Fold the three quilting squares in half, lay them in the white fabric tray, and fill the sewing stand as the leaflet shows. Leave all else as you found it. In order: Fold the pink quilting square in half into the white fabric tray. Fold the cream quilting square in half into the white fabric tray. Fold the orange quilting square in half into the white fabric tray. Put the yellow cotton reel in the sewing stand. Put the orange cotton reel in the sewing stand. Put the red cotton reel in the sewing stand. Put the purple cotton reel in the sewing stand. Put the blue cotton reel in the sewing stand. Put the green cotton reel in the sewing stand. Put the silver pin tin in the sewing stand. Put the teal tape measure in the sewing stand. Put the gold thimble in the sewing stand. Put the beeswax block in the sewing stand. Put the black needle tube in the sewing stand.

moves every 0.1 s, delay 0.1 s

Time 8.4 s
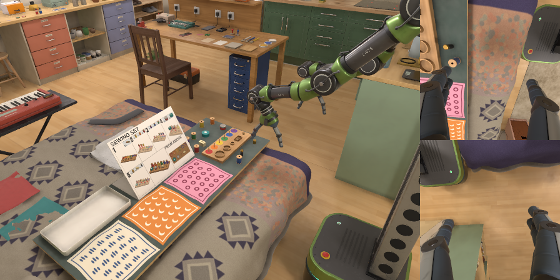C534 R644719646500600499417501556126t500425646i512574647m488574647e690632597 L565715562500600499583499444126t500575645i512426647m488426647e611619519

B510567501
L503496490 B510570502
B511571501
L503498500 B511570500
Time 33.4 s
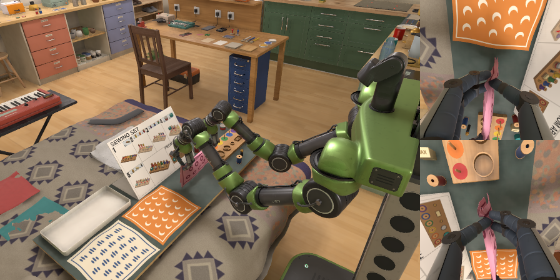C534 R497725565501600500581500442000t500493642i512507645m488508645e582715526 L469725527503600498419503558000t500506641i512494644m488494644e536712463

Rt500517491
hold
hold
hold
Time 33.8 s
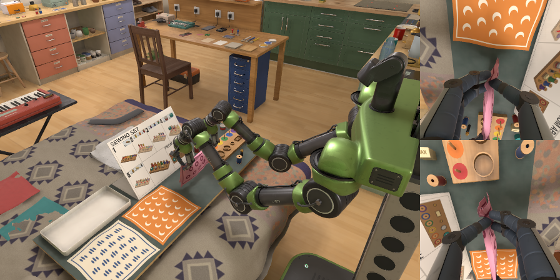C534 R497725565501600500581500442000t500493642i512507645m488508645e582715526 L469725527503600498419503558000t500506641i512494644m488494644e536713463

hold
hold
hold
hold
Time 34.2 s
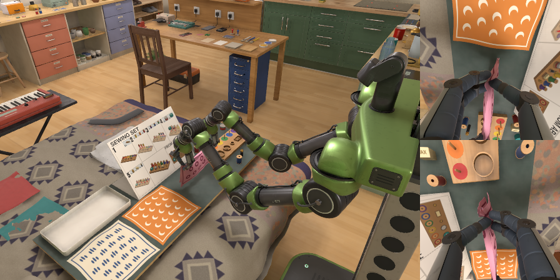C534 R497725565501600500581499442000t500494642i512507645m488508645e582715526 L469725527503600498419503558000t500506641i512494644m488494644e536713463

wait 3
B500505500
B501513500
B501523500
B501531500
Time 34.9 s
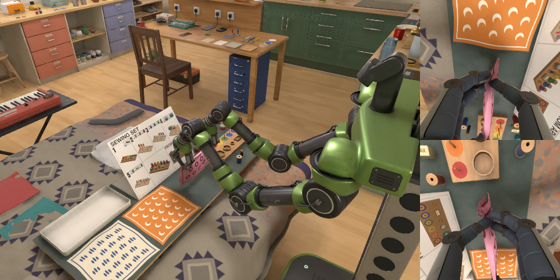C534 R496725564500600500581500442000t500494642i512507645m488508645e581715525 L468725525502600497419503558000t500506641i512494644m488494644e535713461

B502539500
B502547500
B502553500
L500500498 B502559500
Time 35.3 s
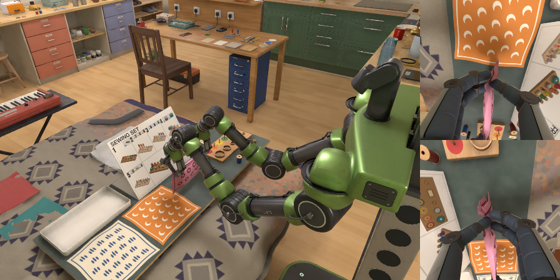C534 R486725551501600500582500442000t500494642i512507645m488508645e571715512 L458725512503600498419503558000t500506641i512494644m488494644e525713448

B503563500
B503567500
B503570500
B503572500
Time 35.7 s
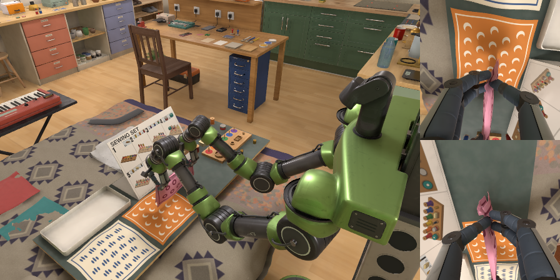C534 R471725530501600500581500442000t500494642i512507645m488508645e556715491 L442725491503600498419503558000t500506641i512494644m488494644e510712427

R501499499 B504572500
B504571500
B503569500
B502566500
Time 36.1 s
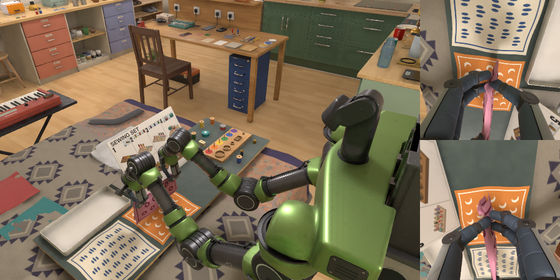C534 R452725505501600500581500442000t500494642i512507645m488508645e537715466 L424725466503600498419503558000t500506641i512494644m488494644e491712403

B502562500
B503557500
B503551500
B502544500
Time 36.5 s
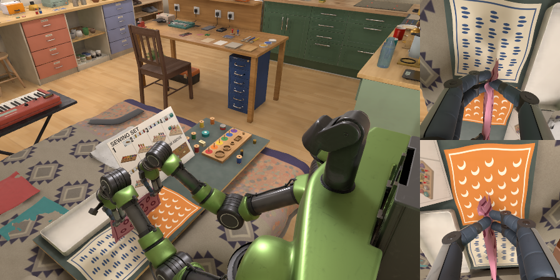C534 R436725483501600500581500442000t500494642i512507645m488508645e521715445 L408725445503600498419503558000t500506641i512494644m488494644e475712381

B501537500
B501529500
B501520500
B501511500
